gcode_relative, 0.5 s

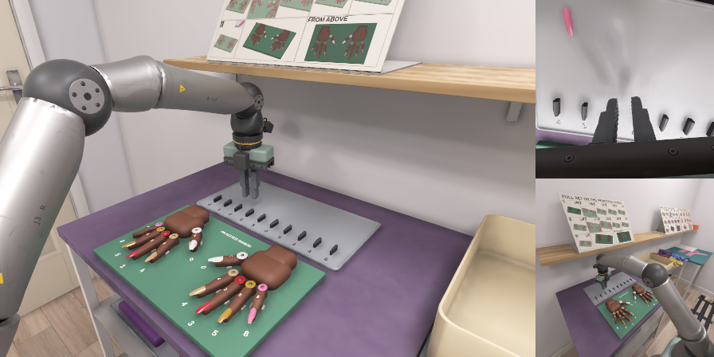R 636 109 44, -1 -1 -100, 26 -96 1, 15. Base. Camera 125 -398 414, 68 60 -42, 65 -76 -2

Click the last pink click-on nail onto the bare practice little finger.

G91 G1 X63.9 Y60.7 Z0.8 A0.0 B-0.3 C-2.1 S15.0
